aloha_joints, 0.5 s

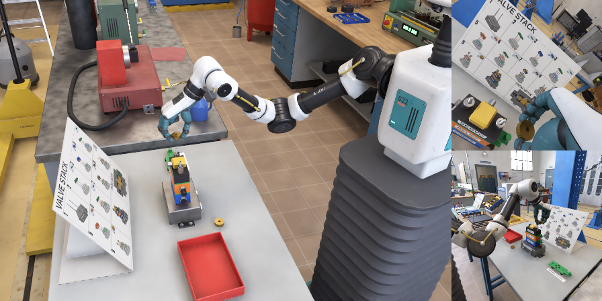R joints 31 36 103 28 -96 18, 529 -427 1052, 0 0 -100, 97 -24 0, 23, tips 15 28 124, 23 65 125, 6 65 125, -10 42 56, -22 41 51. Torso joints 382. Base. Camera 906 539 1725, -41 -71 -58, -88 48 2
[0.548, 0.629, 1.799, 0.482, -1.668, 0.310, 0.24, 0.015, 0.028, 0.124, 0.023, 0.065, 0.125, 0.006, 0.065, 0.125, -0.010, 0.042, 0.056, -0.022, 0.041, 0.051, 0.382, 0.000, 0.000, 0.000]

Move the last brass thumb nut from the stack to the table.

[0.236, 0.880, 1.768, 0.676, -1.307, 0.388, 0.08, 0.016, 0.041, 0.120, 0.022, 0.059, 0.123, 0.006, 0.060, 0.123, -0.011, 0.041, 0.057, -0.021, 0.041, 0.051, 0.382, 0.000, 0.000, 0.000]
